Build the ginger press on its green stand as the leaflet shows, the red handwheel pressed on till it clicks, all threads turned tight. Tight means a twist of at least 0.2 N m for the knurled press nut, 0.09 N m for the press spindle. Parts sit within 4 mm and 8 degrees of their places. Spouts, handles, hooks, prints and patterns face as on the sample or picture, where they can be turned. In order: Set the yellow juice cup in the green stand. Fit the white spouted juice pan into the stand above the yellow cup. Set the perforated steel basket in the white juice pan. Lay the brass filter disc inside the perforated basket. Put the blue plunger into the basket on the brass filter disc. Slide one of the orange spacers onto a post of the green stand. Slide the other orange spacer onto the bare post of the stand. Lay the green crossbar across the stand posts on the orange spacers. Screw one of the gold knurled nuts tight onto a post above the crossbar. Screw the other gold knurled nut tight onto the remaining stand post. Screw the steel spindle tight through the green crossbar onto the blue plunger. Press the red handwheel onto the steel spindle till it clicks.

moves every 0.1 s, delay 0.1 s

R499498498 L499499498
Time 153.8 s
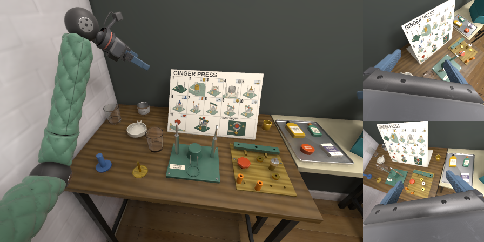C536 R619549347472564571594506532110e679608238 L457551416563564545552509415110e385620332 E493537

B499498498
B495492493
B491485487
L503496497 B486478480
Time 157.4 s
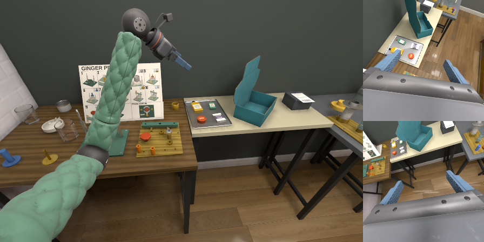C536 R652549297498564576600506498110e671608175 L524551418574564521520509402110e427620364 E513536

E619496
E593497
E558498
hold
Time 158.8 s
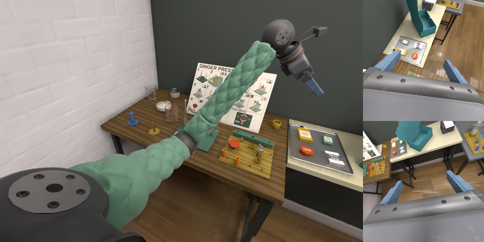C534 R666550218533564569588506452110e626608100 L610557385574567494470524408110e493621382 E541535

L512532511529505505500
L509533514531506505500
L505532517531507506500
L502529519530507506500e477493510
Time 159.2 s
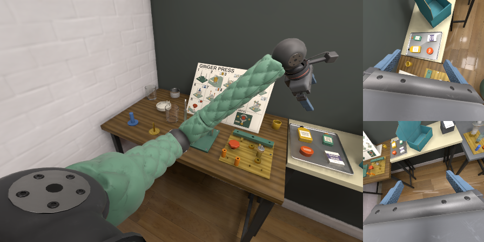C534 R666550218533564569588506452110e626608100 L616572390570570518460558429110e484619385 E541535

L500528521530507507500e477493510
L496526523530507507500e476494509
L494523524529507508500e476493509
L492520526530508508500e474490510
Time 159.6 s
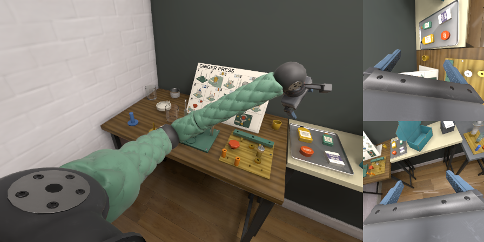C534 R666550218533564569588506452110e627608100 L616584400565563542447578466110e472616390 E541535

L490516526529508508500e474490509
L487512527529507509500e474490508
L485509529529507509500e473489507
L483505530529507509500e471488507
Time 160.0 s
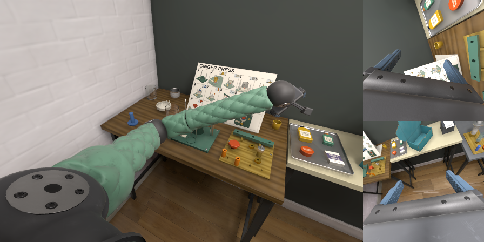C534 R666549218533564569588506452110e627608100 L612591412564549560435575508110e459611394 E541535

L481501529529507509500e471487507
L479497529529507509500e470486506
L477494530530507510500e468486505
L477489529530506509500e469484505
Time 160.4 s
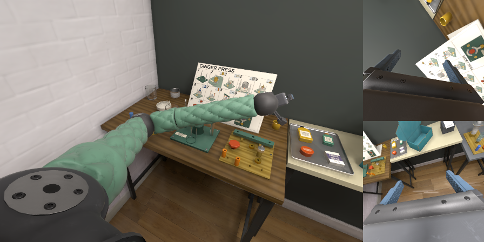C534 R666550218533564569588506452110e627608100 L604592425565529570428554544110e444605397 E541535

L475486529530506509500e468483504
L474480528530506509500e468481503
L473476526530506509500
L472473523530506509500
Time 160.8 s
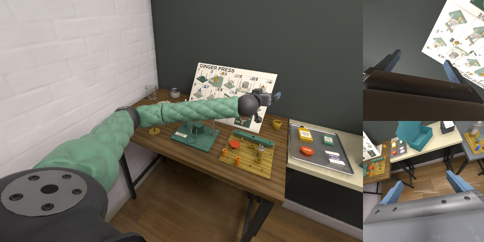C534 R666549218533564569588506452110e627609100 L594585437569506572428518567110e429596398 E541535

L472470520529506509500
L472467518529507509500
L473465515529507509500e471479498
L474465511529507510500
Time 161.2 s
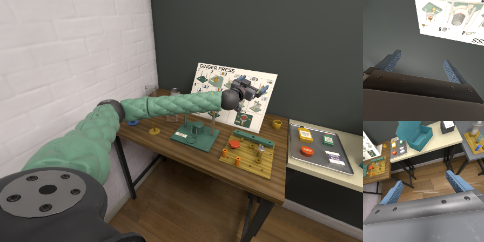C534 R667549218533564569588506452110e627609100 L583573445577486563436476573110e414587397 E541535

L476465507529507510500
L477466503529508511500
L478470501528508512500
L481473499527507512500
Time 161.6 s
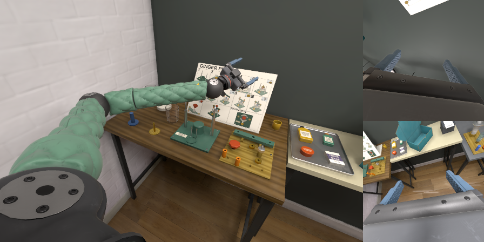C534 R667549218533564569588506452110e627609100 L574559448586476545451437560110e402581394 E541535

L484477496528507514500
L488483493527508515500
L490488493526508517500
L494498493525506518500e501506499
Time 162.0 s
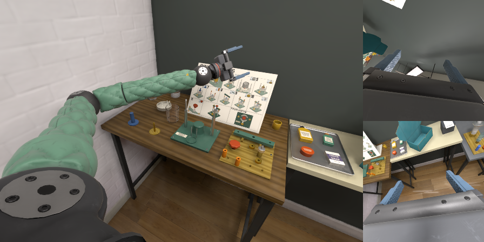C534 R667549218533564569588506452110e627609100 L568551446595481525473409532110e397580392 E541535

L497501493525506518500e503502501
L501511494524506519500e507496504
R499499499 L504516495524505521500e509490506
L507521496523504522500
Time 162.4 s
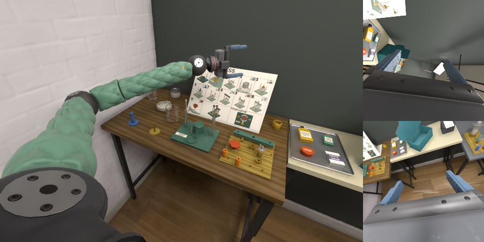C534 R667550218533564569588506452110e627609100 L568554444599502514503400497110e398577393 E541535

L509525498522503522500
L511529499522503521500
L513531499522503521500
L516534499523503522500
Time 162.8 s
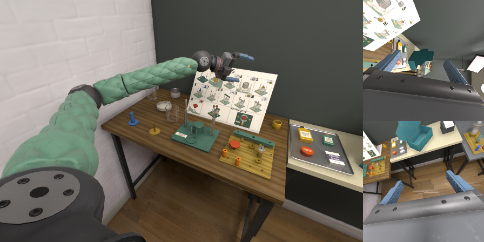C534 R667550218533564569588506452110e627609100 L572566444595529514532413464110e403573396 E541535

L519534500524502522500
L520533500524502522500
L521530499524503521500e535496511
L522528498524503520500e536498510
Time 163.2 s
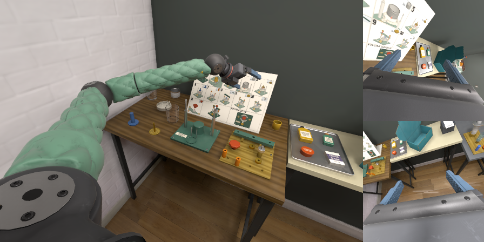C534 R667550218533564569588506452110e627609100 L581581444582551525554446436110e416572400 E541535

L523526496524503519500e538500509
L521522495522503516500e538500508
L518516496519503513500e532500506
L513510497514502510500e525502504
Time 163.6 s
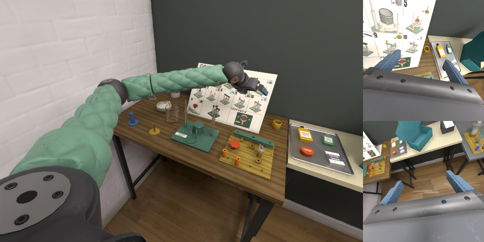C534 R667550217533564569588506452110e627609100 L590592442569560541559485421110e429571403 E541535

L508505497510502507500e519500503
L502503498
hold
hold
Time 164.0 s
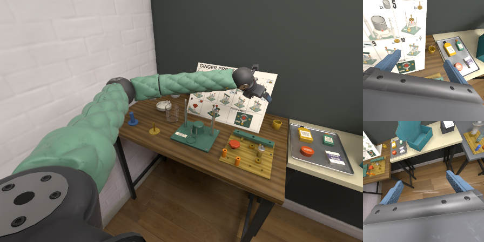C534 R666549218533564569588506452110e627608100 L594594441565560547558500419110e432570404 E541535

hold
hold
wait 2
L498498499
hold
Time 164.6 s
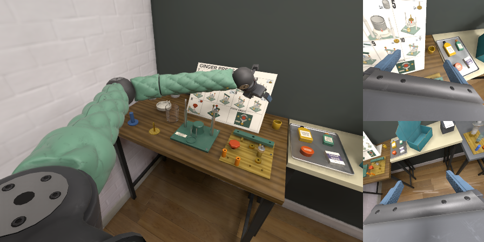C534 R667549218533564569588506452110e627609100 L594594441565560546558500419110e432570404 E541535

hold
L498498500
hold
L501500500500499500460
L507504501500498500460
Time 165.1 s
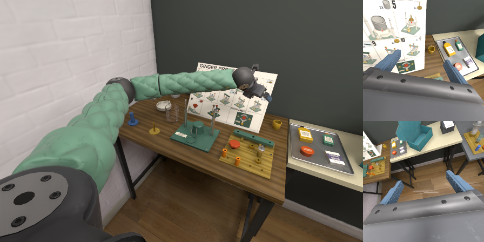C534 R667549218533564569588506452110e627609100 L594594441565560547559500419110e433570404 E541535

L516510502499496501460
L525516504499494501472
L533521505499492501500
L537525506498491502500
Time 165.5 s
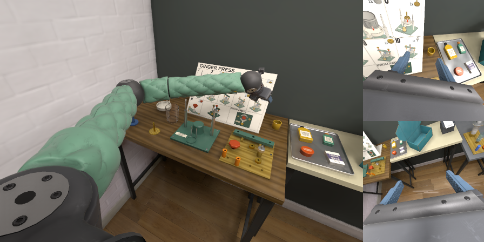C534 R667549218533564569588506452110e627608100 L605601443560562551565500424067e446574405 E541535

L538525506498490502500e554512497
L539525506499490501500e558510495
L537524506499490501500
L537527505498490502500
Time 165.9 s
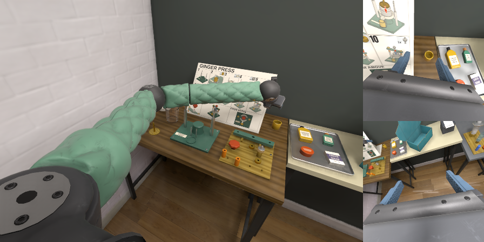C534 R666550217533564569588506452110e626609100 L622613446550565557575499434067e468579403 E541535

L532531506498490502500
L526536507498490502500
L518537507499491501500
L509530506499492501500
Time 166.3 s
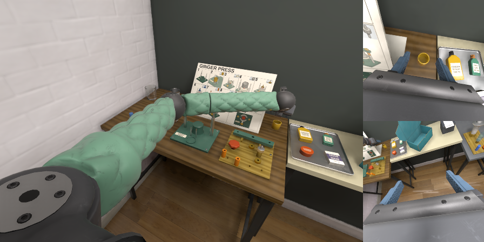C534 R666550218533564569588506452110e626609100 L634629449540568561584500446067e486586398 E541535

L503523504499494501500
L501515502
L499509502500498500500
L499505501
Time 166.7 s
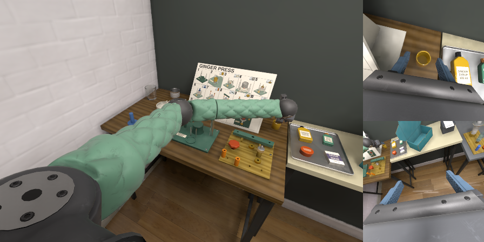C534 R666550218533564569588506452110e626609100 L635637450535569563587500451067e491590395 E541535

L499502500500499500500
hold
hold
L500505502
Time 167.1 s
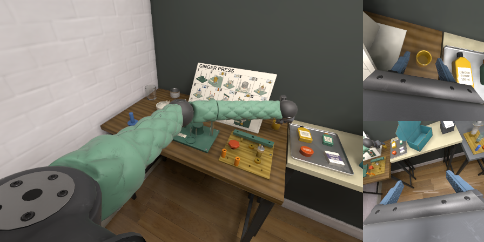C534 R666550218533564569588506452110e626609100 L636638450534569563588500452067e491590395 E541535

L502512504
L504519506e516508492
L505521507e518506492
L504518506e516509491
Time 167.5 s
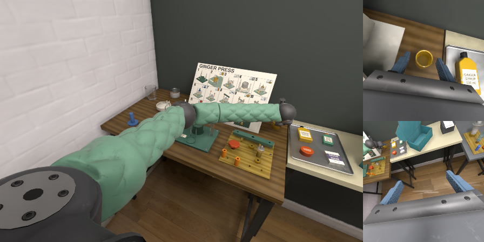C534 R666550218533564569588506452110e626609100 L638645453534569563588500452067e495592393 E541535

L502512504499500499500e514507493
L500506502e510506494
L500502501e510503495
L499501500
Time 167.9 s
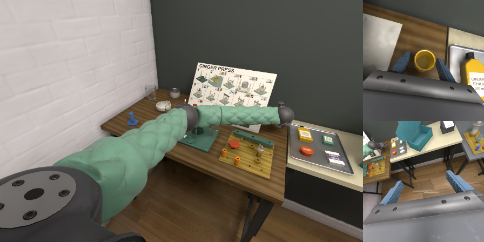C534 R666550218533564569588506452110e626609100 L639650454535570563588499452067e496594392 E541535

hold
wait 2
L498498500500500500474
hold
hold
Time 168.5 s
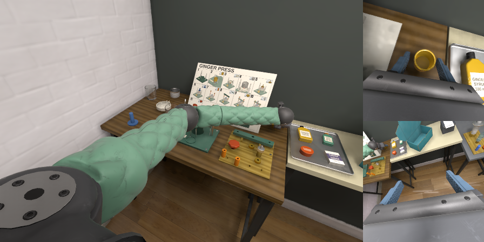C534 R666550218533564569588506452110e626608100 L639650454535570563588499452058e496594392 E541535

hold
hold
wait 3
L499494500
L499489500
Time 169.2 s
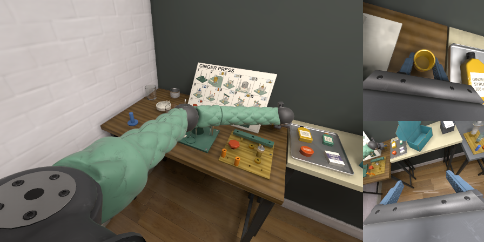C534 R666550218533564569588506452110e626608100 L639649454535570563588499452044e496593392 E541535

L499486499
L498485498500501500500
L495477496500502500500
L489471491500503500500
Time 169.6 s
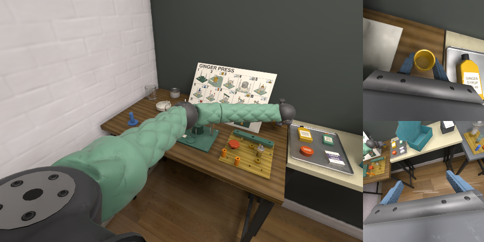C534 R666550218533564569588506452110e626609100 L638642453536570562587500451045e494591394 E541535

L477474481500503500500
L467481471500503500507
L462487466500503500506
L461490465500504500500e462500508
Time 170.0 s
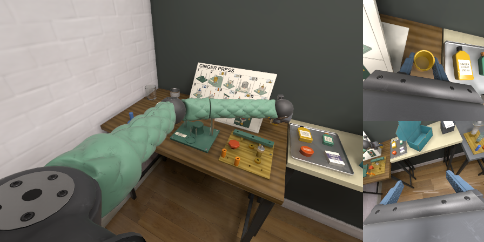C534 R666549218533564569588506452110e626609100 L626634442538569561585500447044e478589399 E541535

L461491465499504500500e462498507
L460491464499503500500e463498506
L460492465499503500500e465500504
L459492467500504500500e464498503
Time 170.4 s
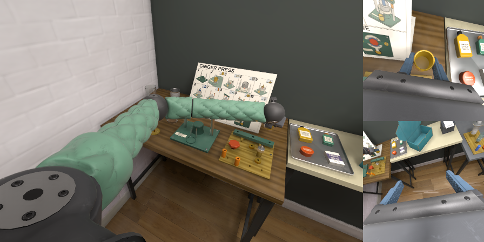C534 R666549218533564569588506452110e626609100 L610630427542569559582499442044e460587402 E541535

L456491469500504500500
L455491472499503500500
L452492475499504500500
L452493480500504500500e456493498
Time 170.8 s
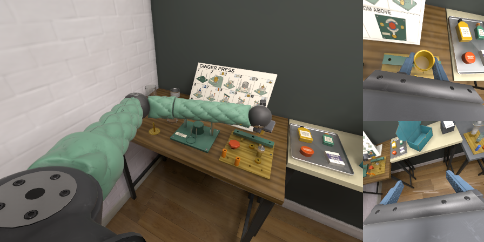C534 R666549218533564569588506452110e627609100 L591626415545569556578499438044e441586402 E541535

L450494484500504500500e454491496
L448494488499504500500e450489494
L447495494499504500500
L447495499500504500500
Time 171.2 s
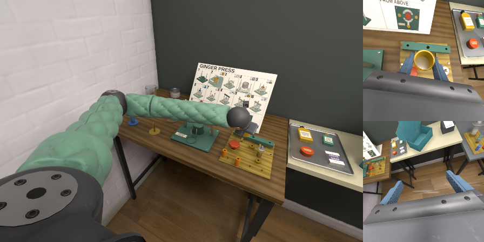C534 R667550218533564569588506452110e627609100 L570624410549570553574499433044e418581400 E541535

L446495503500504500500
L447496506500503500500
L449498510500503500500e449481482
L448498513499504500500
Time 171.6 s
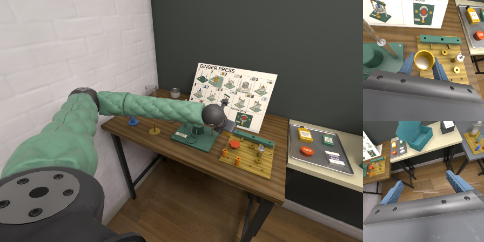C534 R667549218533564569588506452110e627609100 L548623412551569551571500429044e394574392 E541535

L448497514499504500500
L449498513500503500500
L448500514500503500500
L450503514500504500500
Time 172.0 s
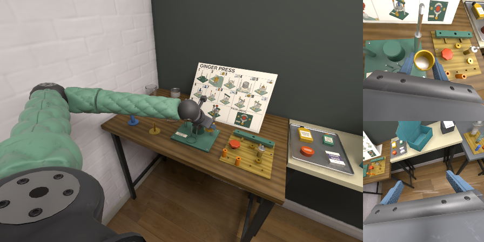C534 R667549218533564569588506452110e628608100 L526623419554570548567499426044e372566380 E541535

L456515512500504500500
L465528510500504500500
L477533507500504500500
L489531502500503500500
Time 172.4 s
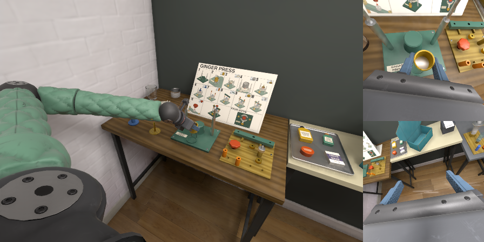C534 R667549218533564569588506452110e628608100 L511633423557570544562499421044e362562372 E541535

L496523500
L499514499500501500500
L500508498
L499503499
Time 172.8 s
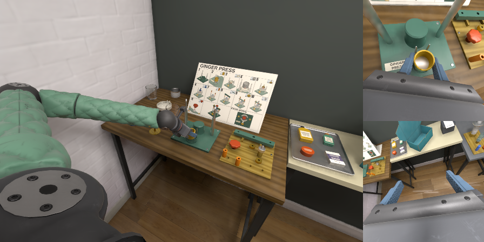C534 R667549218533564569588506452110e628608100 L510641423558570543560499420044e362563372 E541535

L499501499
hold
hold
hold
hold
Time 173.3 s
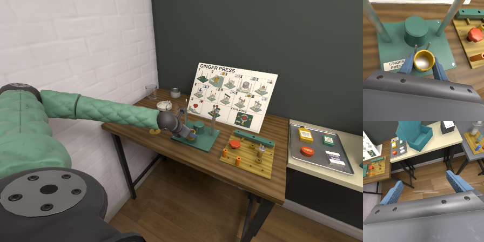C534 R667549218533564569588506452110e628608100 L510641423558570543561499420044e362563372 E541535

hold
L500498499
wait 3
L500499499
L501501498
L502502497
L501503498
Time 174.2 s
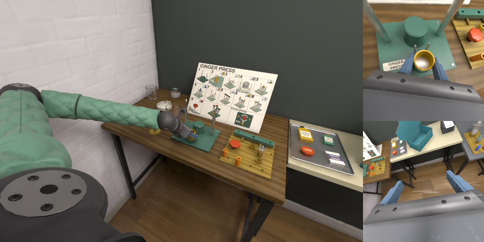C534 R667549218533564569588506452110e628608100 L511642423558570543561499420044e363564373 E541535

L500504499
L499504499
L499503499
L499503499
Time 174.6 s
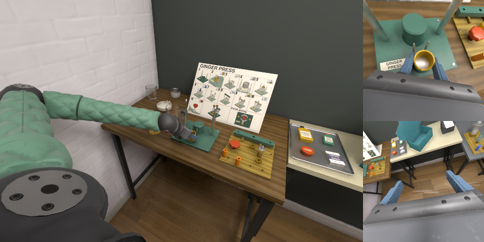C534 R667549218533564569588506452110e628608100 L511644423558570543561499420044e363564373 E541535

L499503499
hold
L500501500
L500501500
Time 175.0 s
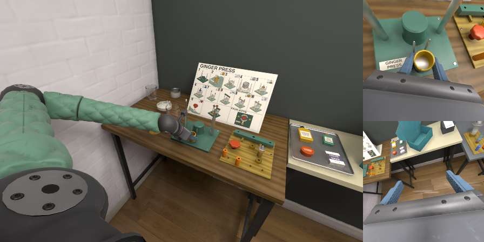C534 R667549218533564569588506452110e628608100 L511645423557570543561499420044e363565373 E541535

L500501500500500500500
hold
hold
L499499500
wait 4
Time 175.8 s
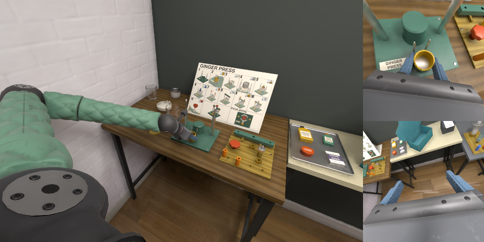C534 R667549218533564569588506452110e628608100 L511645423557570543561499420044e363565373 E541535

hold
hold
hold
hold
L499499499500500500512
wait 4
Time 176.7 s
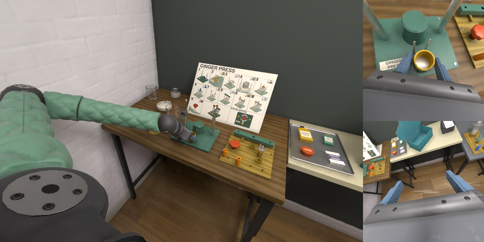C534 R667549218533564569588506452110e628608100 L511645423557570543561499420056e363565373 E541535

hold
L497492497
L495485495
L493479494
L492477493
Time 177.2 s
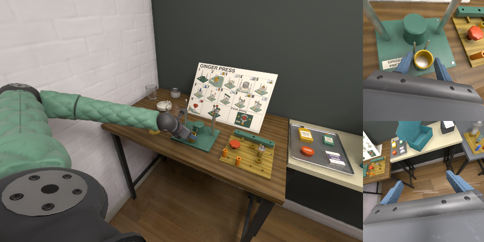C534 R667549218533564569588506452110e628608100 L509640421557570543561499420056e361562371 E541535

L493481495
L495487497500498500500
L493485497499494500500
L488480499497490500500
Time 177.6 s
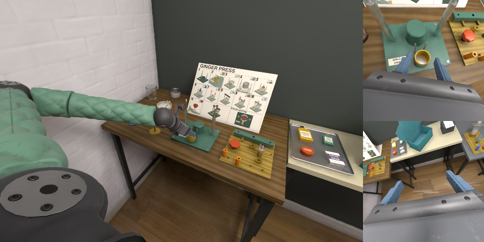C534 R667549218533564569588506452110e628608100 L507633420555570545564499423056e358560368 E541535

L479480509496486500500
L471485520496483500500
L465490528496481500500
L463493531496481500500
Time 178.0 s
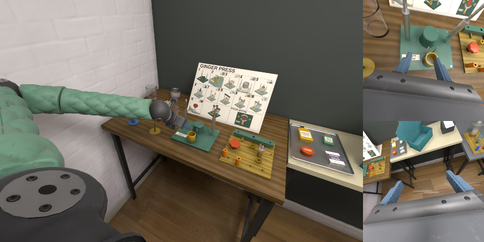C534 R667549218533564569588506452110e628608100 L496627427544573552580494440056e354556365 E541535

L462495532495481501500
L464495532495482501500
L466494533496482500500
L468495534496481500500
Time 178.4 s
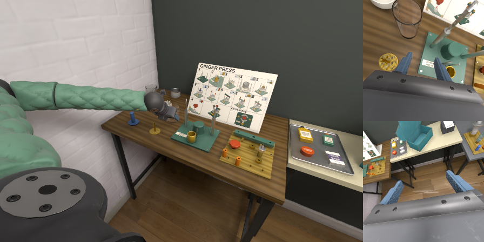C534 R667549218533564569588506452110e628608100 L480625442529577557593491465056e352554362 E541535

L470495535496481501500
L474495536496482501500
L476496537496482500500
L479497538496481500500
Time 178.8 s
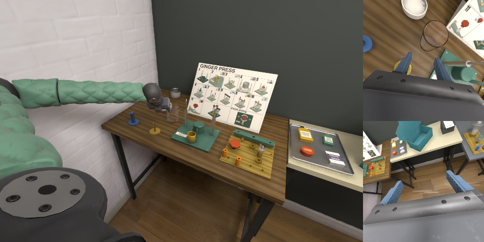C534 R667549218533564569588506452110e628608100 L469624458512581557599490493056e354555365 E541535

L483497539496482501500
L486497541496481501500
L489497542496482500500e527513525
L491497542496482500500e531512526
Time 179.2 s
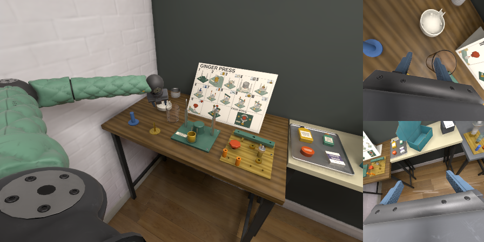C534 R667549218533564569588506452110e628608100 L462624475497585552597491520056e363560373 E541535

L492498542496481501500e533513526
L493503539496482501500
L494507534496482501500
L494512529496481500500
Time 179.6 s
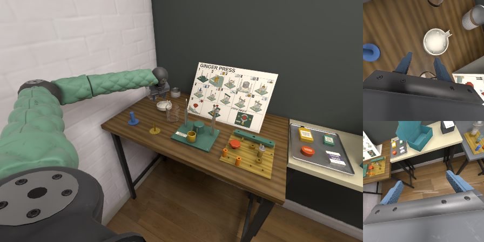C534 R667549218533564569588506452110e628608100 L459625493483589543588494547056e376565383 E541535

L494519522496481500500
L494525516496482501500
L496527510497484501500
L497524505498488501500
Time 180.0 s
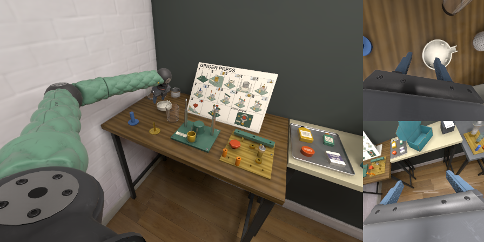C534 R667549218533564569588506452110e628608100 L457635501472591532573498569056e388571389 E541535

L497519501498491500500
L498512499499494500500
L499507499500496500500
L500504499500498500500
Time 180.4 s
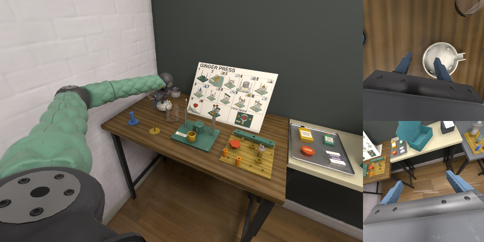C534 R667549218533564569588506452110e628608100 L456642501469591527565500576056e392574391 E541535

hold
hold
hold
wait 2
L499503499500500500462
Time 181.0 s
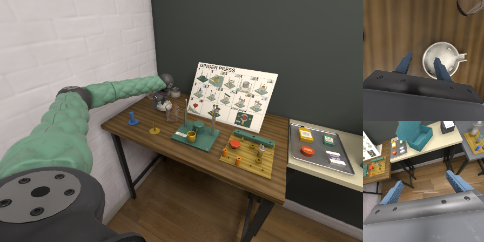C534 R667549218533564569588506452110e628608100 L456643501469591526565500576056e392574391 E541535

L499508500
L500509501
L500507501
L500505500
